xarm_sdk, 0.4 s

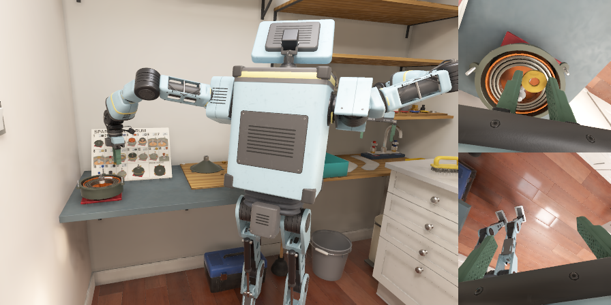R 326 -349 1117, 0 0 -100, 0 -100 0, 110. L -169 738 967, 0 -1 -100, -47 -88 1, 33. Base. Camera -1114 -288 1359, 88 41 -25, 43 -90 3
right.set_servo_cartesian([326.1, -348.7, 1117.2, -180.0, 0.0, 0.0])
right.set_gripper_position(850)
left.set_servo_cartesian([-168.9, 738.4, 967.2, 179.5, 0.0, -28.2])
left.set_gripper_position(254)
base.move(0.0, 0.0, 0.0)

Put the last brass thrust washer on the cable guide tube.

right.set_servo_cartesian([325.9, -348.5, 1117.4, -180.0, 0.0, 0.0])
left.set_servo_cartesian([-222.4, 782.2, 942.0, 179.6, 0.2, -30.5])
left.set_gripper_position(216)
base.move(0.0, 0.1, 0.0)
